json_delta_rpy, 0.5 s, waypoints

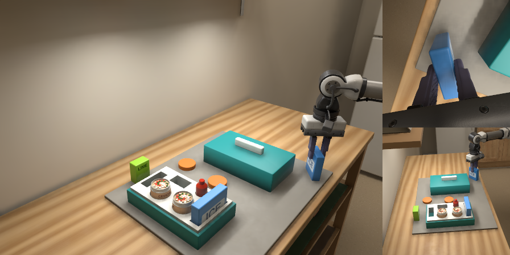R 532 -224 944, -1 0 -100, 74 67 0, 24. Base. Camera 229 606 1413, 64 -63 -43, -69 -72 1

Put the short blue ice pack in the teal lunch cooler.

{"arm": {"position": {"x": 18.7, "y": 28.6, "z": 70.8}, "rotation": {"roll": 0.0, "pitch": 0.0, "yaw": -2.8}, "grip": 0.17}, "base": {"forward": 0.0, "left": -0.1, "turn_left": 0.0}}
